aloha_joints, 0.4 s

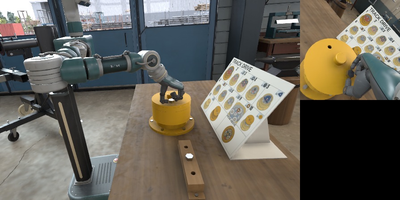R joints 69 92 -70 113 85 -53 10, 471 -379 130, -1 0 -100, 98 22 -1, 17, tips 17 24 106, 17 69 108, 6 44 74, -10 40 66, -22 39 59. Torso joints 630. Base. Camera 305 -1056 453, 10 91 -40, 99 -13 -6
[1.212, 1.610, -1.227, 1.967, 1.475, -0.928, 0.171, 0.18, 0.017, 0.024, 0.106, 0.017, 0.069, 0.108, 0.006, 0.044, 0.074, -0.010, 0.040, 0.066, -0.022, 0.039, 0.059, 0.630, 0.000, 0.000, 0.000]

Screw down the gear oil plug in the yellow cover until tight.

[1.207, 1.523, -1.195, 1.723, 1.975, -1.081, -0.736, 0.09, 0.017, 0.027, 0.107, 0.018, 0.062, 0.108, 0.006, 0.044, 0.074, -0.010, 0.040, 0.066, -0.021, 0.039, 0.059, 0.630, 0.000, 0.000, 0.000]
